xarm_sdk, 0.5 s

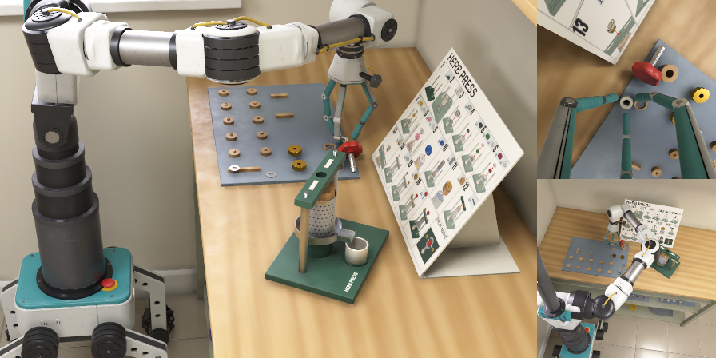R 656 -163 34, -1 0 -100, -100 -6 1, 36, tips 0 -25 200, 21 12 199, -21 12 199. Base. Camera 272 -1814 1025, 11 83 -55, 99 -12 2
arm.set_servo_cartesian([655.9, -162.7, 33.8, 179.7, 0.2, -86.7])
arm.set_gripper_position(177)
arm.move_thumb(0.0, -24.7, 199.5)
arm.move_index(21.0, 12.3, 199.3)
arm.move_middle(-21.4, 12.4, 199.4)
base.move(0.0, 0.0, 0.0)

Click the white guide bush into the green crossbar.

arm.set_servo_cartesian([655.3, -162.6, 24.4, 180.1, 0.2, -86.2])
arm.set_gripper_position(119)
arm.move_thumb(0.0, -16.9, 199.5)
arm.move_index(15.3, 9.4, 199.2)
arm.move_middle(-15.7, 9.5, 199.4)
base.move(0.0, 0.1, 0.0)
